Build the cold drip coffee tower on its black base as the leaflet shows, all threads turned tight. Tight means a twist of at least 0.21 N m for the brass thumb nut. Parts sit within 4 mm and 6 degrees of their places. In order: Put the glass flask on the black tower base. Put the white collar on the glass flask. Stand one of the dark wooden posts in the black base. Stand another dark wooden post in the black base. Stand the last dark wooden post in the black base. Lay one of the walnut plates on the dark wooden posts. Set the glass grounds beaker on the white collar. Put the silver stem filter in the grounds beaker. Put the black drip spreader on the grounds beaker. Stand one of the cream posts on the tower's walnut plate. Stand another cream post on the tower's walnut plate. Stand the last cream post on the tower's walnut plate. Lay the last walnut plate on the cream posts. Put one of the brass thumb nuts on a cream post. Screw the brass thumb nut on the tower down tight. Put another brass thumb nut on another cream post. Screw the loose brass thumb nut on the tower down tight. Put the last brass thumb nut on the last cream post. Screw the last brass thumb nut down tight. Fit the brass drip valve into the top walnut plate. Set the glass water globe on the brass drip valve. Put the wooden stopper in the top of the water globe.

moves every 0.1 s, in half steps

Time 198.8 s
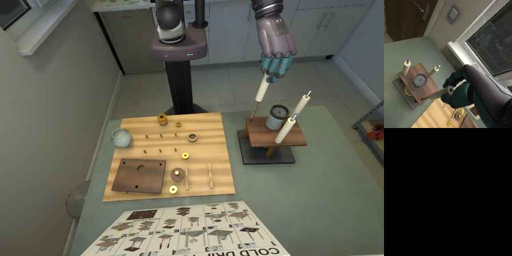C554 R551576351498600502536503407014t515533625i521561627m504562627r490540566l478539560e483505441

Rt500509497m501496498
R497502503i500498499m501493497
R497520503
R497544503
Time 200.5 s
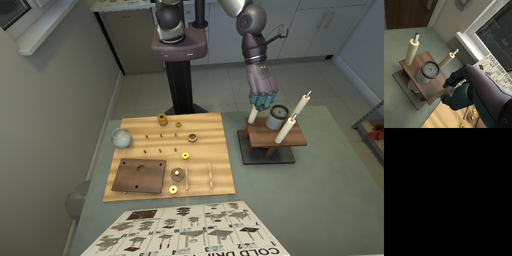C554 R551605351498600502536503407014t515530624i521560626m505560625r490540566l478539560e489510434

Rt500510496
R499498501t500505499m500498499
Rt500500501m500500501
Rt500497501i500502500m500502500
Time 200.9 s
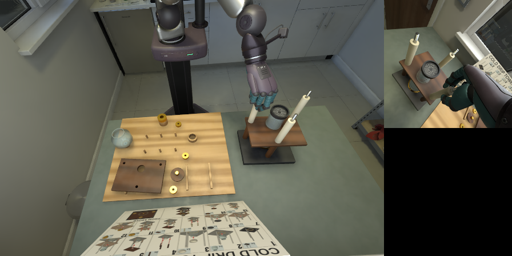C554 R551605351498600502536503407015t515530624i521560625m505560626r490540566l478539560e490510434

Rt500496500i499505500m500504500
Rt500490499i500512500m500512499
Rt500480500i501522500m500522500
Rt500471500i502530500m501530500
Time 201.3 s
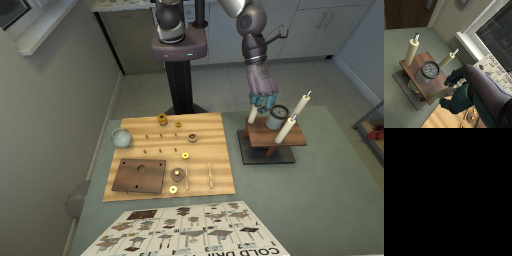C554 R551605351498600502536503407039t515519624i521573626m504573626r490540566l478539560e490510434

Rt500476500i502525500m501525500
Rm501515499
hold
Rt500499500m501502500
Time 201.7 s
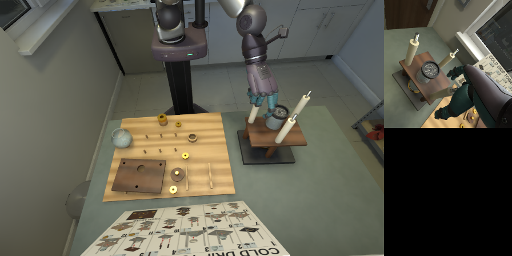C554 R551605351498600502536503407088t515495624i523598626m506599625r490540566l478539560e490510434

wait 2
R497496503
R497482503
R497458503
R497432503
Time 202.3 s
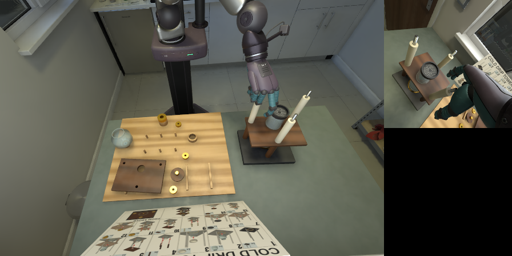C554 R551602351498600502536503407088t515495624i523598626m506599625r490540566l478539560e489509435

R497414503
R492422500500496500500
R479446496500492500500
R455486486500486500500
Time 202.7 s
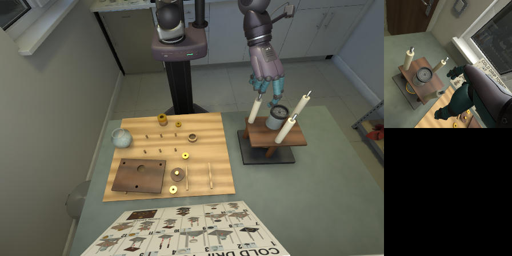C554 R549591350498600502539503408088t515495624i523598626m506599625r490540566l478539560e485507438

R425522476499478499500
R400548467499470499500
R383562461499466499500e403524447
R377568459499464499500
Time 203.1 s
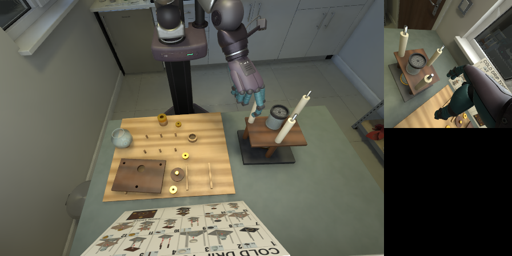C554 R535599345498600502553502415088t515495624i523598626m506599625r490540566l478539560e475508434

R373570457499462499500
R373570457500462497500
R373570457500460497500
R373570457500460497500
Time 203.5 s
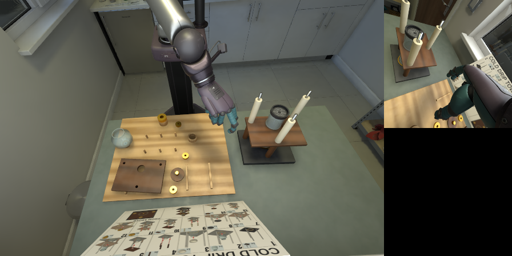C554 R515610338499600501569502428088t515495624i523598626m506599625r490540566l478539560e456516424

R373570457499460499500
R371570458499462499500
R371570458499462499500
R373572457499462499500
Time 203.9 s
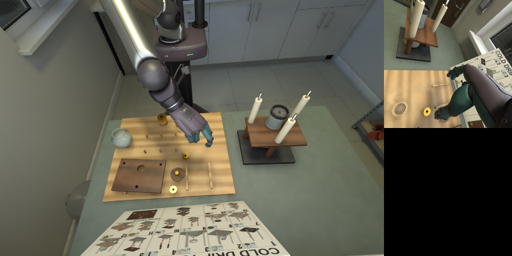C554 R498620332499600501581501442088t515495624i523598626m506599625r490540566l478539560e436532416

R373572457499462499500
R373572457500462500500
R374572459500460500500
R377572459500460500500
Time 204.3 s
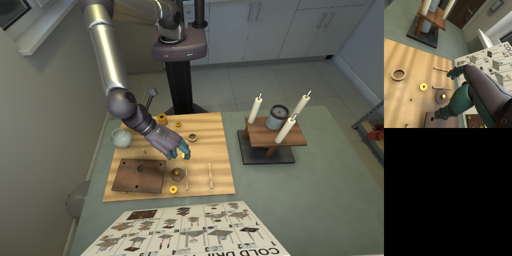C554 R475633323500600500593501463088t515495624i523598626m506599625r490540566l478539560e425550411

R379570460499462499500
R391566464499466499500
R411556470500472500500
R439548481500480500500
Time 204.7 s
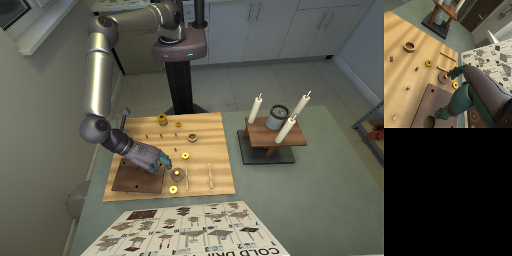C554 R458643317501600500598499480088t515495624i523598626m506599625r490540566l478539560e423567405

R465542490
R484532499
hold
R500508503
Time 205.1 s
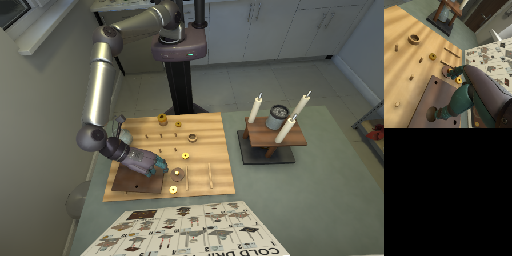C554 R455648317501600500599500484088t515495624i523598626m506599625r490540566l478539560e425573403

hold
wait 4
R501498501
R504498501
hold
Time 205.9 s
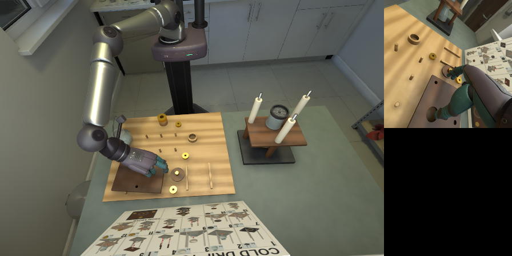C554 R455648316500600500599500483088t515495624i523598626m506599625r490540566l478539560e425574402

hold
hold
hold
R500518503
R500536503
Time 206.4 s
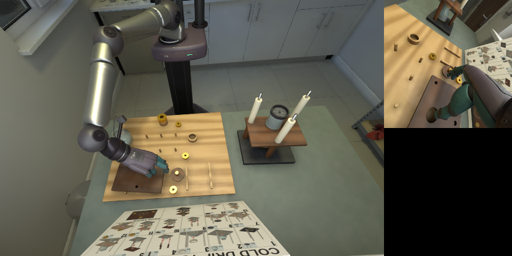C554 R456649316500600500599500483088t515495624i523598626m506599625r490540566l478539560e425574402

R500548503
R500544500
R500530500
hold
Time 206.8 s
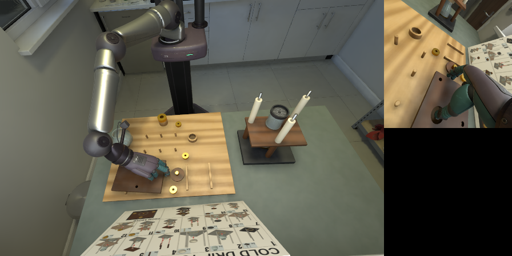C554 R455656316500600500599500483088t515495624i523598626m506599625r490540566l478539560e426578401

hold
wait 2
Rt500505500i501496500m500495500
hold
Rt500505500i500496500m500495500
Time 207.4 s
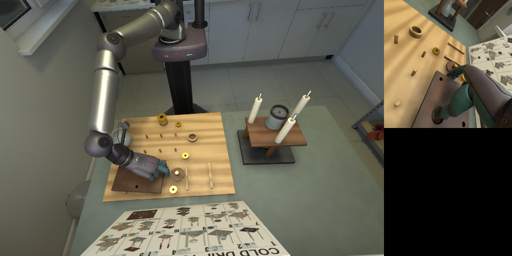C554 R455657316500600500599500483083t515498624i524595626m506596625r490540566l478539560e426579401

Rt500505500i500496500m500495500
Rt500505500i500496500m500495500
Rt499500500i500496500m500501500
Rt500506501i500498500m500498500
Rt501521500i499492500m500491499r500500498l501500498
Rt502534497i499486500m500484498r500500497
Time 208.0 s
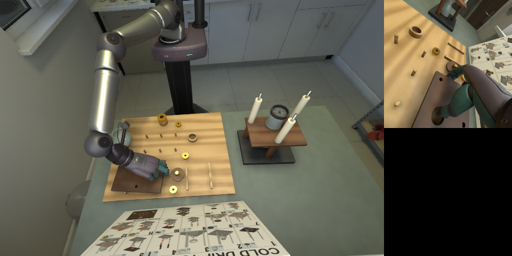C554 R455657316500600500599500483074t515503625i524591625m506592625r490540566l479539559e426579401

Rt502537495i499483500m500482498r500500497l501501497
R503488503i499482500m499481498r500500497
R503472503i499481500r500500497l501500498
R503452503r500500497l500500498
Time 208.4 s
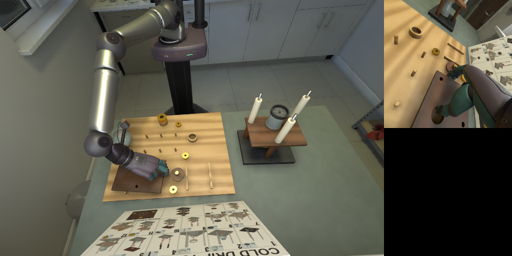C554 R456656316500600500599500483072t515505625i524591625m506592625r490540562l479540556e426578401

R500436503m500481497r500500497l500500498
R500432503
R499440501r500501497l500501498
R500458503
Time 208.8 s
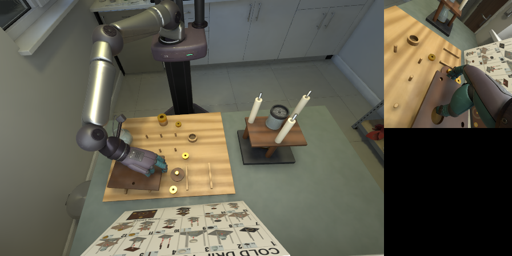C554 R456646316500600500599500483072t515504625i524590626m507592625r490540559l479540554e426572403

hold
Rt502536495r499501499l500501498
hold
hold
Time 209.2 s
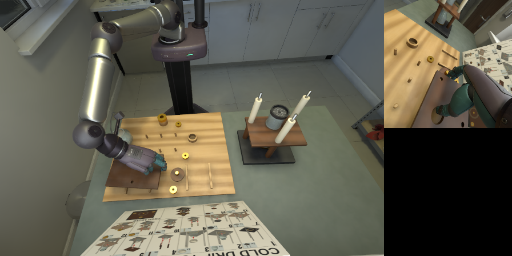C554 R456643316501600500599500483072t515504625i524590626m507592625r490542557l478542551e426571403

R501472501r500501499e500496500
R501442501
R507402504
R516376507
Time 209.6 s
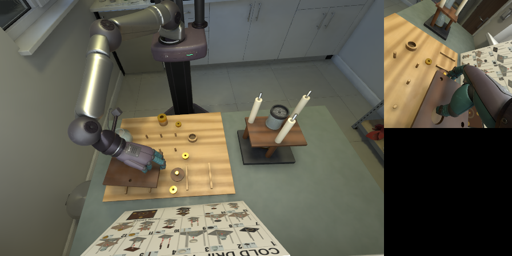C554 R456637316501600500599499483072t515504625i524590626m507592625r490542556l478542551e425568404

R535364510
R555364516
R583378522499498501500
R603394527
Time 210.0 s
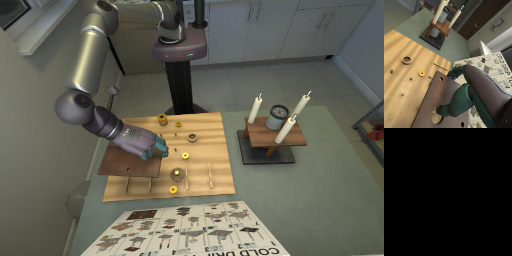C554 R463616318500600500599500483072t515504625i524590626m507592625r490542556l478542551e427555406

R620416530499496501500
R633432532
R640446533e538456502
R643452533500498500500
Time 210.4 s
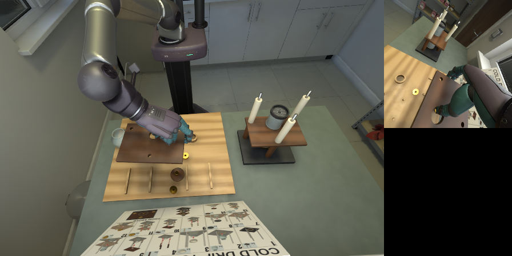C554 R483604322500600500599500485072t515504625i524590626m507592625r490542556l478542551e433545408

R641456534499498501500
R643456536
R643456536499496501500
R643456536
